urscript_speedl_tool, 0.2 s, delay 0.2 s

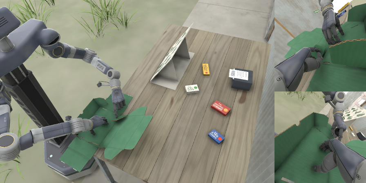R -332 1084 645, 0 100 -1, 50 1 87, 67, tips 15 8 125, 21 89 126, 4 91 125, -12 94 122, -28 95 107. L -214 1087 765, 8 91 -41, -17 42 89, 0, tips 33 -78 95, 29 -111 121, 6 -40 64, -10 -37 59, -22 -38 54. Base. Camera 1922, -7 76 64, 100 9 0

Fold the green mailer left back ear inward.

speedl(in_tool([0.000, 0.000, 0.000, 0.00, 0.00, 0.00]), a=5) # right
rq_move(69) # right
set_thumb([0.000, -0.020, 0.002]) # right
set_index([0.000, 0.007, -0.001]) # right
set_middle([0.001, 0.006, 0.005]) # right
set_ring([0.000, 0.000, 0.000]) # right
set_little([0.000, 0.000, 0.000]) # right
speedl(in_tool([0.001, 0.098, -0.112, -0.26, 0.20, 0.57]), a=5) # left
rq_move(255) # left
set_thumb([0.000, 0.000, 0.000]) # left
set_index([-0.001, 0.005, 0.000]) # left
set_middle([0.000, 0.000, 0.000]) # left
set_ring([0.000, 0.000, 0.000]) # left
set_little([0.000, 0.000, 0.000]) # left
set_base([0.000, 0.000, 0.00])
